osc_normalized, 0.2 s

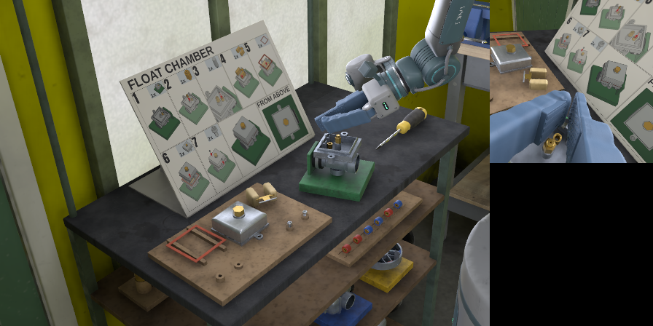R 537 -253 137, 71 52 -47, 59 -81 -1, 3. Base. Camera 19 759 745, 50 -69 -52, -83 -55 -7

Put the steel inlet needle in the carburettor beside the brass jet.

[-0.009, -0.002, -0.048, 0.000, 0.000, 0.000, 1.00, 0.000, 0.000, 0.000]
